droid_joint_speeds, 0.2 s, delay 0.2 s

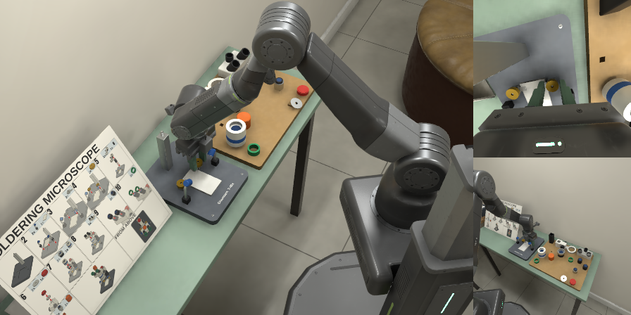R joints -70 56 80 0 44 24, 312 490 26, 1 0 -100, 71 -70 0, 30. Torso joints 417. Base. Camera -687 505 1236, 63 -8 -77, -13 -99 -1

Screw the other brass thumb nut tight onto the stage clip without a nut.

[0.01, -0.01, 0.01, 0.02, 0.00, -2.27, 0.73, 0.000, 0.000, 0.000, 0.00]
